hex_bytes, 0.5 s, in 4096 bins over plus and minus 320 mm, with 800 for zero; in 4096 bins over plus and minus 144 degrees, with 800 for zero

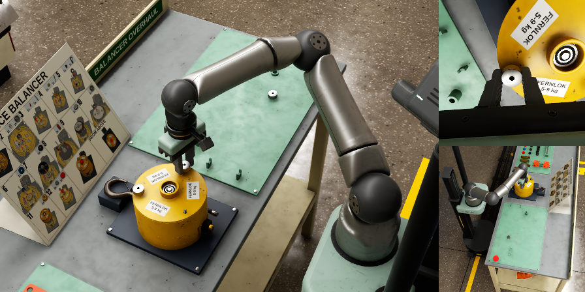R -99 1163 996, 0 100 0, -68 0 -73, 25. Camera 2236, -1 74 67, 100 1 0

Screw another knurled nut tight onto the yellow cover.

8008008008017FEAD8FFF
